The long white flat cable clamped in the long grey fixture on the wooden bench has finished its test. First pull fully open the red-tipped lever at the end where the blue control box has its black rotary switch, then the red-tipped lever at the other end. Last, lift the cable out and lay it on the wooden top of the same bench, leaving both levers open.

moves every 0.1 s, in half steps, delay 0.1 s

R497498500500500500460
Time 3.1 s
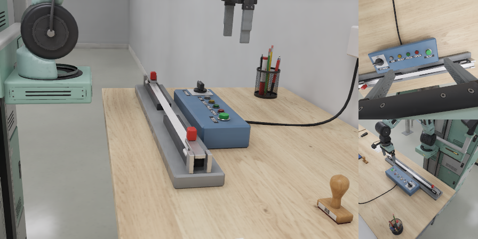C519 R532529501500600500521500402110e454436495

R489502512500494500460
R478508529500484500460
R464514551500472500500
R456520565500464500460
R449522573500460500463
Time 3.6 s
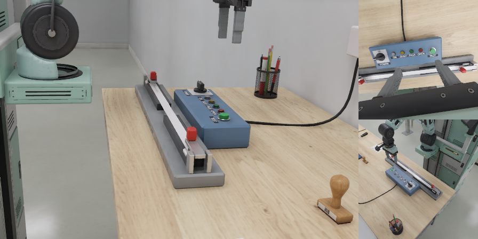C519 R529531505500600500529500404074e452435495

R445524577500458500500
R445522577500458500500
R446524576500458500500
R449524575500458500500
R448524577500458500500
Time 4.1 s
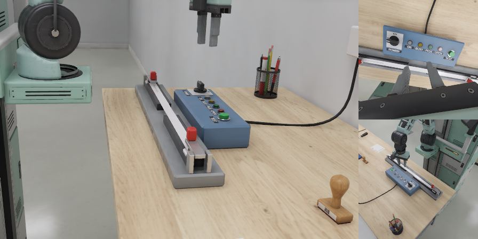C519 R516537525500600500563500422037e448434497

R446524578500458500500
R445524577500458500500
R446524576501458501500
R446524576503458500500
R446524576501458499500
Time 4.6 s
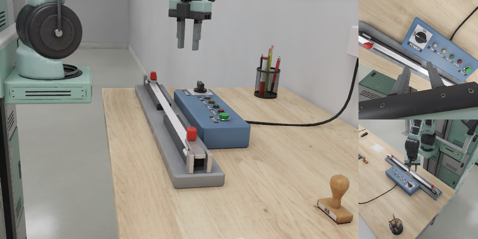C519 R504543544500600500586500448037e448435502

R446524576500458500500
R446524576500458500500
R448524577500458500500
R448526574500458500500
R448528574500458500500
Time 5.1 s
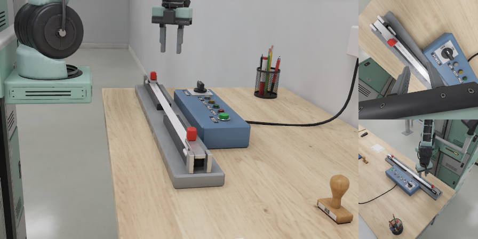C519 R492549562500600499598500481037e450437509

R450536571501458501500
R454544567501458501500
R462546555500464500500
R472540539501470499500
R481528523501480499500
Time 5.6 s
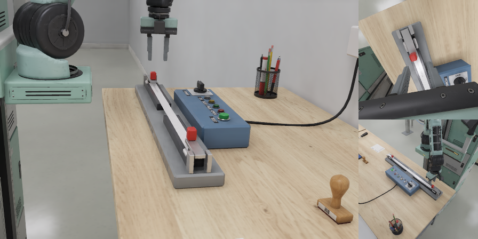C519 R482559577500600499599500513037e454442520

R492514509
hold
hold
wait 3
R497496500
hold
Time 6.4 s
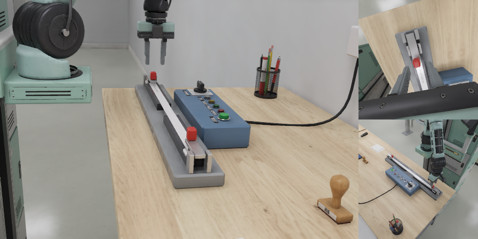C519 R480562579500600500598500520037e456444523

hold
R499500499
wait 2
R497508500
R496522499
R497534497
R497538497
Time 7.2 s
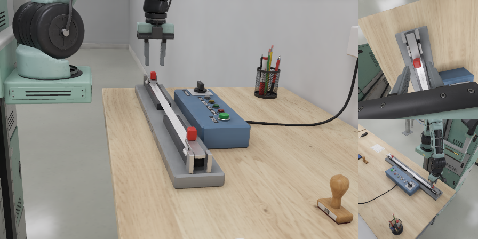C519 R480564579500600500598500520037e456444524

R497538497
R494536497500498500500
R496526499
hold
R499502499
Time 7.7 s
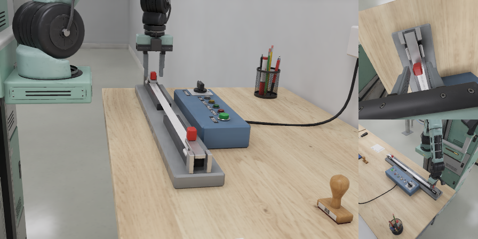C519 R479572579500600500598500520037e459448529

R499500499500500500473
hold
hold
hold
hold
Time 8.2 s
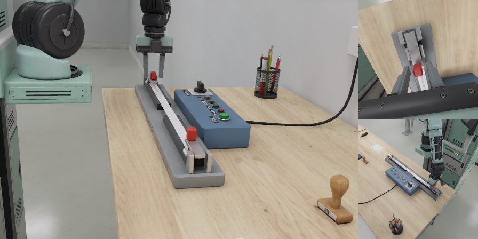C519 R479573579500600500598500521037e459448529

hold
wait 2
R500490503500500500492
R497482506497500500500
R498472511496500499500
R496462519496500499500
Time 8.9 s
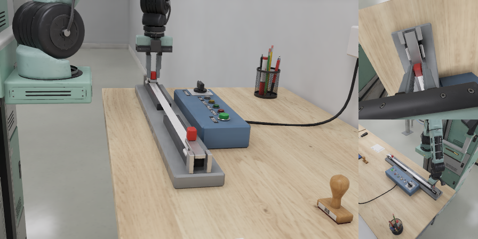C519 R479573579500600499598500521017e459448529

R494454530494500500500
R492450539493500499500
R489454547493500499500
R488464551493500499500
R488474557491500497500
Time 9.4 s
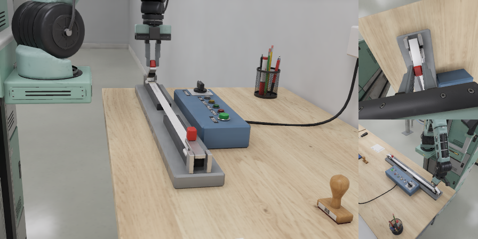C519 R478564584502599489598501520018e456448532

R487482561491500497500
R487492561491500497500e489530550
R487500559493500499500
R488506554493500499500
R490512546494500500500
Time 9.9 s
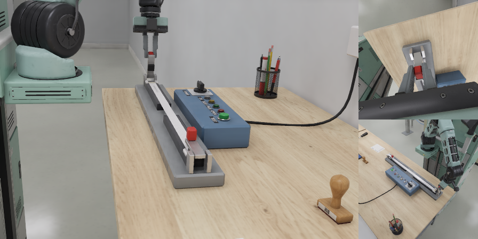C519 R476560596504598480598500520017e453454542

R493512537497500500500
R495510526499500499500
R496506516
hold
R499502507
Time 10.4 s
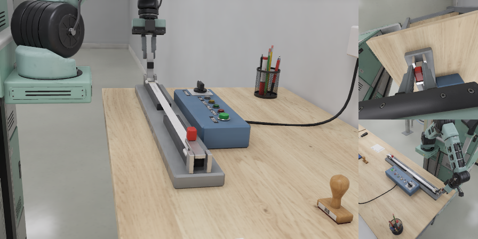C519 R474562604505596474598500520018e453460549

hold
hold
R499500507503500500520
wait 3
R497500503501500501500
hold
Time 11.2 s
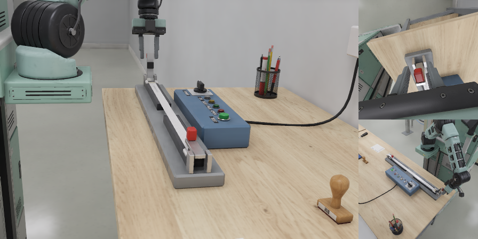C519 R474562605505597475598500520037e453460550

hold
R499498499
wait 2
R499474499
R501452493
R507442463503500500500
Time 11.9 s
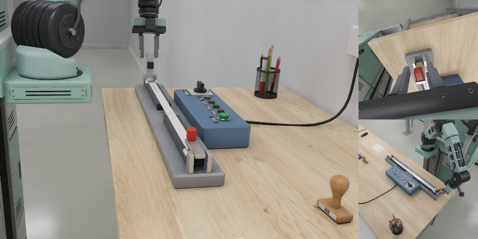C519 R474561605505597475598500520037e453460549

R516454427
R522474397504500501500
R524492383504500501500
R525502376506500503500
R526504374507500501500
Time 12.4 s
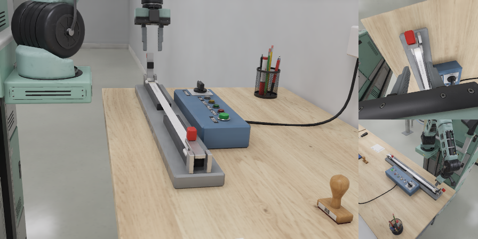C519 R478553585504597478598500521037e452448534

R528502373
R526504374504500501500
R526504374504500501500
R527504377507500501500
R527502377507502501500
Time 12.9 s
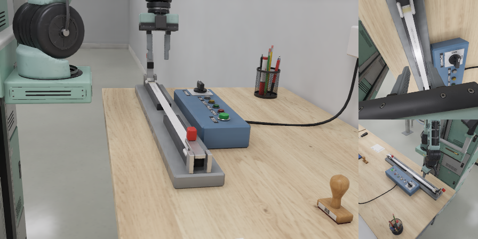C519 R484554557503598483598500521037e449438515

R526502374
R526504374504500501500
R526504374504500501500
R525504376504500501500
R525504376504500501500
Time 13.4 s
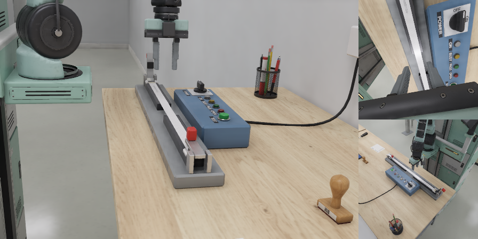C519 R491555525502599489598500520037e444433500

R526504374506500500500
R526504374506500500500
R526504374506500500500
R528504376504500501500
R526504374504500501500
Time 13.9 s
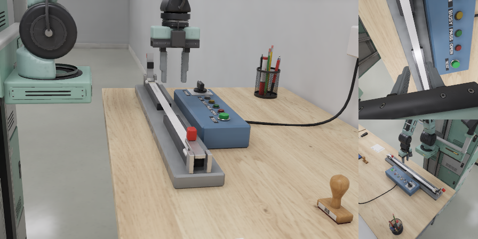C519 R496556498502600493598500520037e442432491

R527502377504500501500
R527502377504500501500
R527506377504500501500
R527514380504500501500
R524520389504500501500
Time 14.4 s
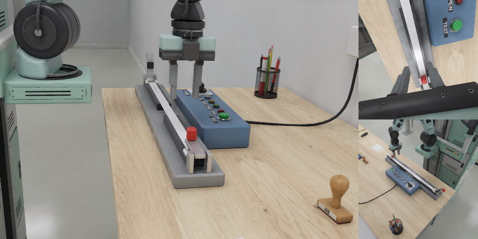C519 R503558465500600499598500520037e449434484

R517524414
R511524442
R505516472
hold
hold
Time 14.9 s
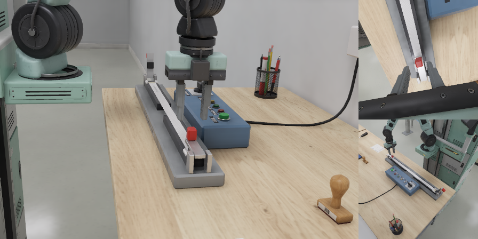C519 R506563449499600501598501520037e460438476

hold
R499498501
hold
R500498503
R499498504
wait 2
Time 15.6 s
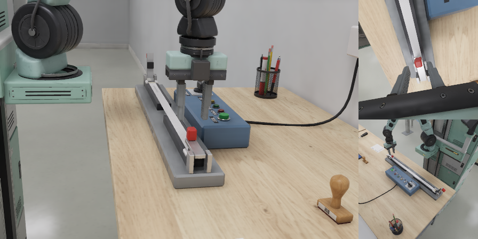C519 R506563449499600500598501520037e460438476

hold
R499510501e512504505
R499524501
R499534501499498499500
R500534500
R499532501
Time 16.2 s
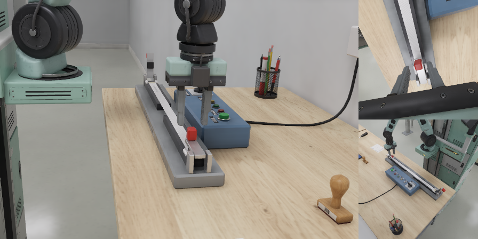C519 R507567449500600500598500520037e464439476

R499528501501500499500
R499516501
hold
hold
R499498501500500500472
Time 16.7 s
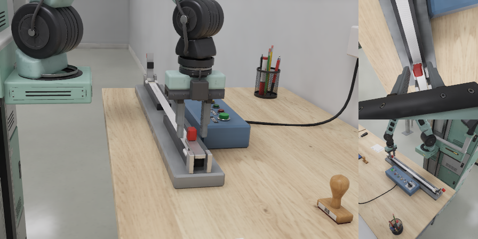C519 R507573449500600500598500521037e468442474

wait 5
R500498500499500499492
hold
hold
R501492499500500500500
R501484496503500500500
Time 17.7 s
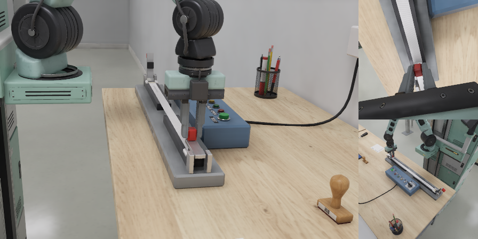C519 R506573449500600500598500521017e468442474

R504472490506500500500
R505462483506500500500
R507454471506500500500
R510452463506500500500
R511456453507500501500
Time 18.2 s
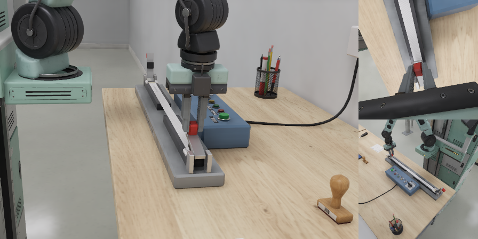C519 R507568447499600507598500521017e465441471

R512464449507500501500
R513472444508500500500
R513482441508500500500
R515492440508500500500
R515500440507500501500
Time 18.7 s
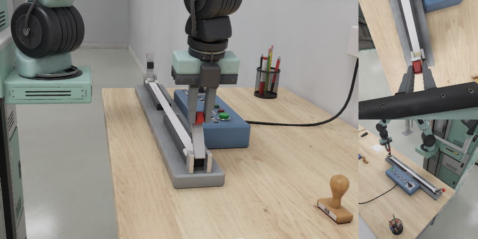C519 R509560436496598517598500520018e465442465

R514508447507500501500
R511514459506500500500
R509514467506500500500
R508512477
R504508487
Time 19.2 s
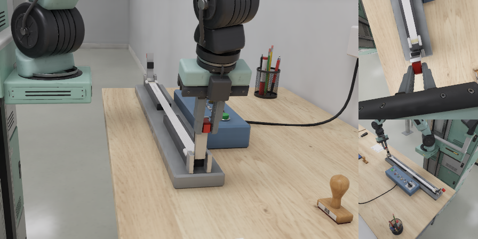C519 R511561425495597525598500520018e470448456

hold
hold
R501502496497500497520
R501500496
hold
hold
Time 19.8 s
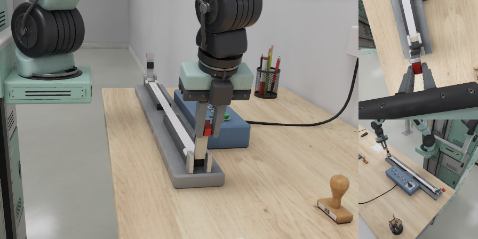C519 R512562423495596526598500521029e471449455

hold
hold
hold
hold
R499474501500500500508e496492513
R497452509
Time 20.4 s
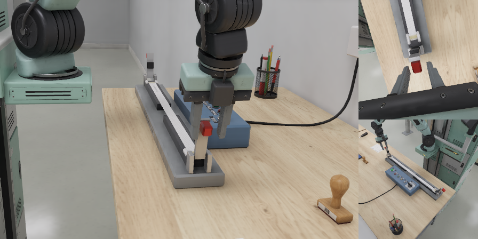C519 R512562423495597525598499521037e471449455

R493446537494500500500
R486462571489500498500
R481484603484500496500
R479502614483500495500
R478514621481500496500
